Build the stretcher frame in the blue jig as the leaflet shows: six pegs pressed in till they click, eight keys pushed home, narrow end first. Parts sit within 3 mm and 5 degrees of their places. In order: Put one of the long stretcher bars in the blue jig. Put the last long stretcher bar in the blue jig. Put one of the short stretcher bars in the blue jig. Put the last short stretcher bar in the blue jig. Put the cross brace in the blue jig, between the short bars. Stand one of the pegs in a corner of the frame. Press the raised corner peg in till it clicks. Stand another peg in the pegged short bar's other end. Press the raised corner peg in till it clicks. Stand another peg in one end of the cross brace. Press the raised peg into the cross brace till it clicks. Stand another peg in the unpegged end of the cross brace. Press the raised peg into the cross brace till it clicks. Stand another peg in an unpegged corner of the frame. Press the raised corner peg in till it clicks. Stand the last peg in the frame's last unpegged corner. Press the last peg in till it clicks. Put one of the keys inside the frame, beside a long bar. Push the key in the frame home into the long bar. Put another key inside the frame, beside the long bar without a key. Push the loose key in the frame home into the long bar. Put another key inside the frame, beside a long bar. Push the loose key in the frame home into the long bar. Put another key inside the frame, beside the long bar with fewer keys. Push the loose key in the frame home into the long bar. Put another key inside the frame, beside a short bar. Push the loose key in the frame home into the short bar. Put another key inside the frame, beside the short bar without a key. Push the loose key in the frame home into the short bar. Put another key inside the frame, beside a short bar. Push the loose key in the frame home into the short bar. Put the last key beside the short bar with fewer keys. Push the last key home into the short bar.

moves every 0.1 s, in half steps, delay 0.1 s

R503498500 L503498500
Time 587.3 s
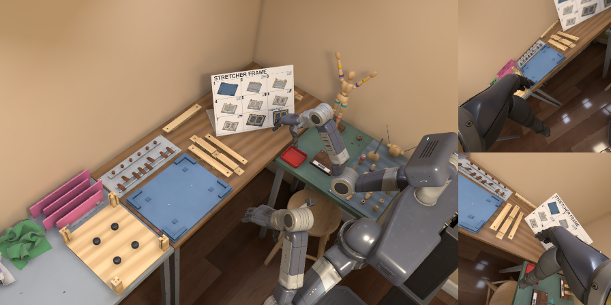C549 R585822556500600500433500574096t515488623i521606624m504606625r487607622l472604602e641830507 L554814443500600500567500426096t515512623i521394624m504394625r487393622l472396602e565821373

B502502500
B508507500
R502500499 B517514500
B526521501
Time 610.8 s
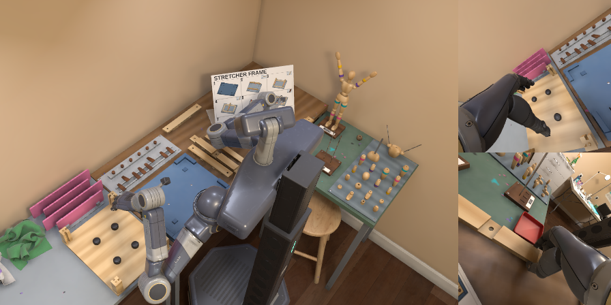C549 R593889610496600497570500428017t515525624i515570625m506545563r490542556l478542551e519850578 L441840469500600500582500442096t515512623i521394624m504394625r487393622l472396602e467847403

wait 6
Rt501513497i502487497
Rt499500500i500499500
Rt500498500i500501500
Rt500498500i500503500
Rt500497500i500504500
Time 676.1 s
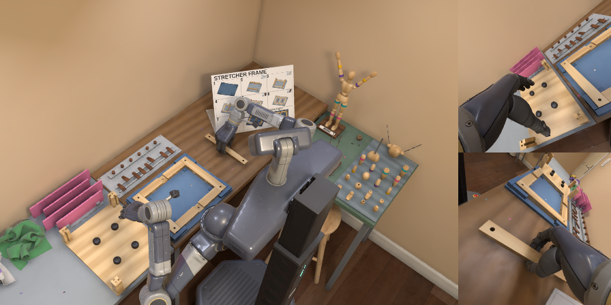C549 R529890595500600500435500424024t515526624i524566625m506566625r490540566l479539559e611840582 L449840459500600500576500435096t515512623i521394624m504394625r487393622l472396602e469847391

R500492498r500500497
R500484498t502522493i499488497m500489496r500500497l501501497
R502468499t502521493r500500497e502480507
R502452499r500500497l500500498
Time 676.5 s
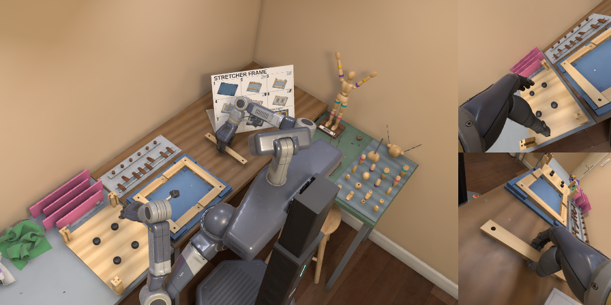C549 R529889595500600500435500424022t515528624i523566625m506566625r490540562l479540556e611839582 L449840459500600500576500435096t515512623i521394624m504394625r487393622l472396602e469847391

R502448499r500500497l500500498
R501452496
R500470498r500501498l500501498
hold
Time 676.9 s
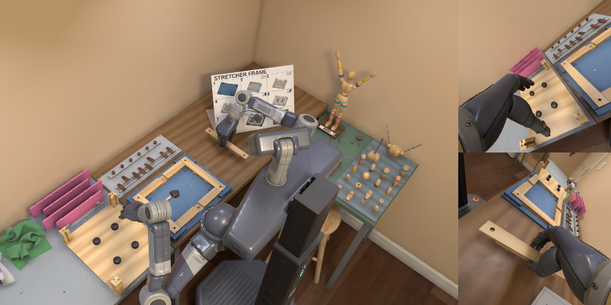C549 R529878594500600500435500424022t515528624i524565625m506566625r490540559l479540553e612834584 L449840459500600500576500435096t515512623i521394624m504394625r487393622l472396602e468847391

hold
Rr499501499l500501499
B500501500
B499509500
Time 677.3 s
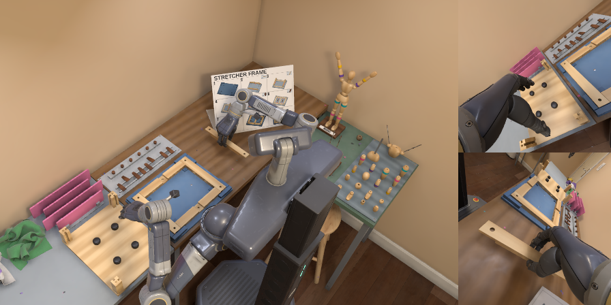C549 R529877594500600500435500424022t515528624i524565625m506566625r490541557l478541552e612834584 L449840459500600500576500435096t515512623i521394624m504394625r487393622l472396602e468847391

Rr500501499l500500499 B498524501
B496539502
B496546502
B496545502
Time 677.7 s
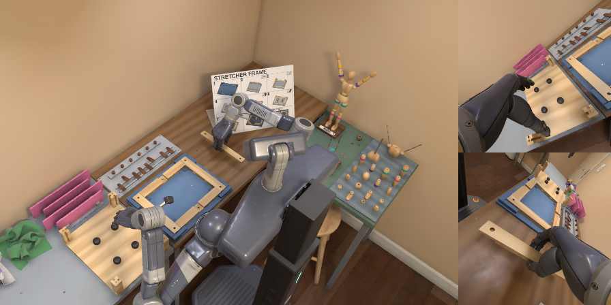C549 R524878588500600499435499424022t515528624i524565625m506566625r490542556l478542551e606834577 L445840452500600499576500435096t515512623i521394624m504394625r487393622l472396602e464847383

B497536501
B498520501
B500509500
B502514499
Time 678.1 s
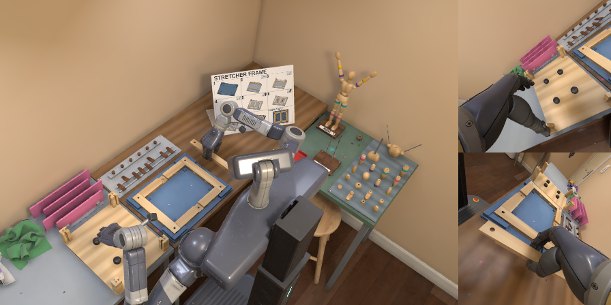C549 R513877572501600501435501424022t515528624i524565625m506566625r490542556l478542551e596834564 L433841436501600500576500436096t515512623i521394624m504394625r487393622l472396602e454847370

B504529498
B506539498
B505538499
B503526500
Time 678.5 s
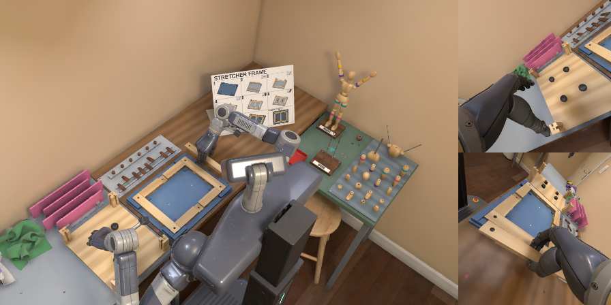C549 R504877565500600500435500424022t515528624i524565625m506566625r490542556l478542551e589834556 L424840430500600500576500435096t515512623i521394624m504394625r487393622l472396602e446847363

hold
hold
hold
hold
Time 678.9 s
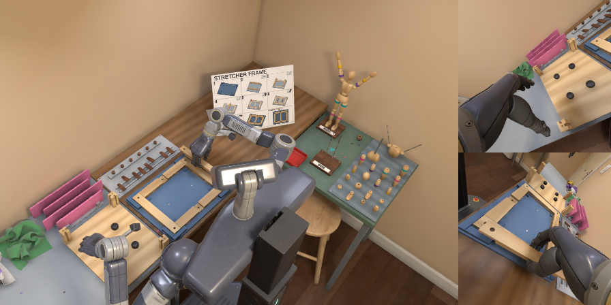C549 R502877563500600500435500424022t515528624i524565625m506566625r490542556l478542551e584834552 L422840427500600500576500435096t515512623i521394624m504394625r487393622l472396602e440847358

hold
hold
hold
hold
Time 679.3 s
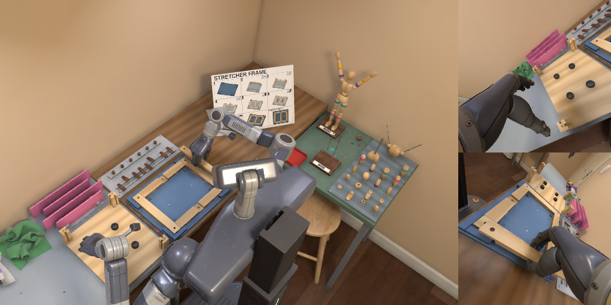C549 R501877562500600500435500424022t515528624i524565625m506566625r490542556l478542551e584834552 L421840426500600500576500435096t515512623i521394624m504394625r487393622l472396602e441847359

hold
hold
Re496508499
Re489528495
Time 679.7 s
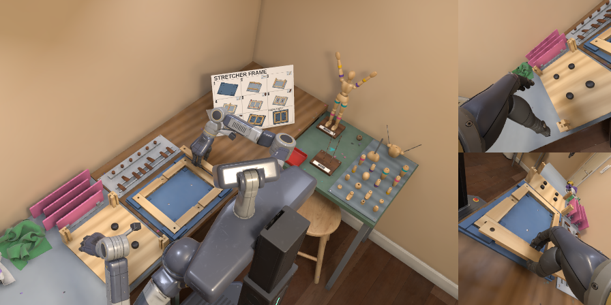C549 R502877562500600500435500424022t515528624i524565625m506566625r490542556l478542551e584834552 L422840427500600500576500435096t515512623i521394624m504394625r487393622l472396602e441847359

Re484544490
Re480548489
Re480544489
hold
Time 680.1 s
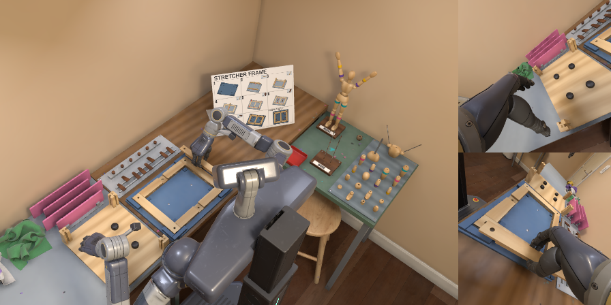C549 R502877562500600500435500424022t515528624i524565625m506566625r490542556l478542551e581842550 L422840427500600500576500435096t515512623i521394624m504394625r487393622l472396602e441847359

hold
hold
R493496486
R483494469497500503500
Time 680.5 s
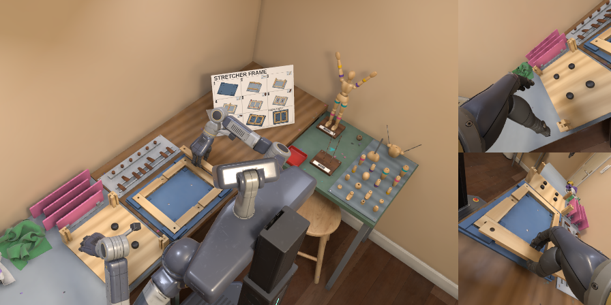C549 R501877562500600500435500424022t515528624i524565625m506566625r490542556l478542551e580845549 L422840427500600500576500435096t515512623i521394624m504394625r487393622l472396602e441847359

R469494443490500508500
R454496418483500510500
R446500402478498513500
R444502395478498515500e476542480
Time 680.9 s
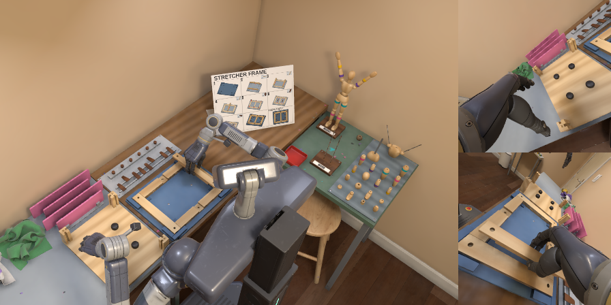C549 R493876547494599491435489425022t515528624i524565625m506566625r490542556l478542551e578850547 L422840427500600500576500435096t515512623i521394624m504394625r487393622l472396602e441847359

R445502400483500512500e475534483
R452506412490500508500e475528485
R469516443
R487524476
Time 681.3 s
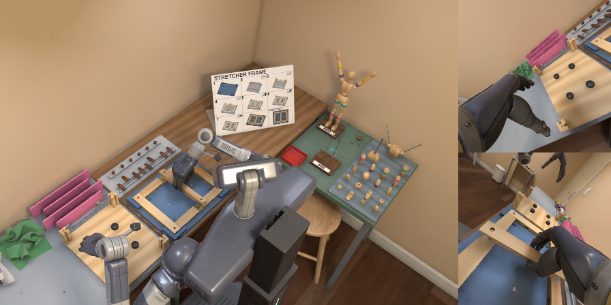C549 R481878526487597480437476426022t515528624i524565625m506566625r490542556l478542551e572858543 L421840427500600500576500435096t515512623i521394624m504394625r487393622l472396602e441847359

R499518496
hold
hold
hold
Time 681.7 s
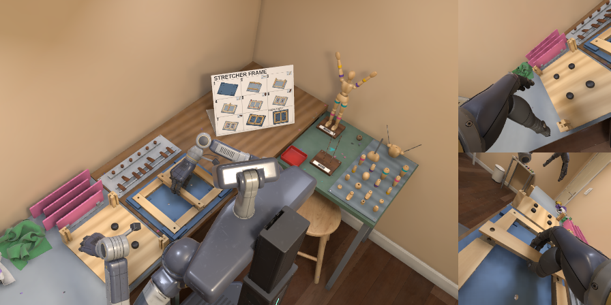C549 R480881525487597480437476426022t515528624i524565625m506566625r490542556l478542551e572860542 L421840427500600500576500435096t515512623i521394624m504394625r487393622l472396602e441847359

R502500500496502499500
R502502500494502500500
R502508500
R502512499498500500500
R502512499
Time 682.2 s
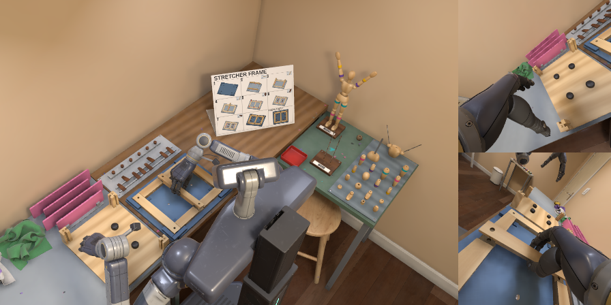C549 R480882525487596477436474427022t515528624i524565625m506566625r490542556l478542551e572861541 L421840427500600500576500435096t515512623i521394624m504394625r487393622l472396602e441847359

R500508502
R495504505
R495500505
R497502503503502503500
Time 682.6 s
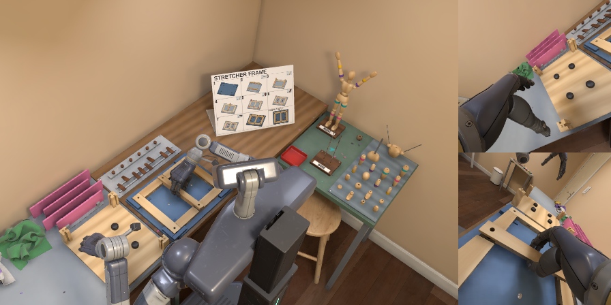C549 R480884525487596477436474428022t515528624i524565625m506566625r490542556l478542551e571862540 L421840427500600500576500435096t515512623i521394624m504394625r487393622l472396602e441847359

R502506500505502505500
R507504504
R511502507502500500500
R507502504510500494500
